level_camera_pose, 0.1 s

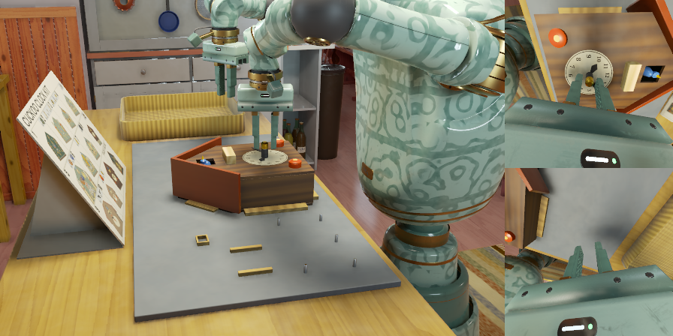R -67 301 1292, 0 100 1, -76 -1 65, 23. L 25 356 1056, 0 100 0, -100 0 3, 24. Base. Camera 475, 0 36 93, 100 1 0
R483575573500600501424499565023 L506589514500600500400500503024 B500500500

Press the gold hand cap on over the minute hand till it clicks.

L506587514500600500400500503024
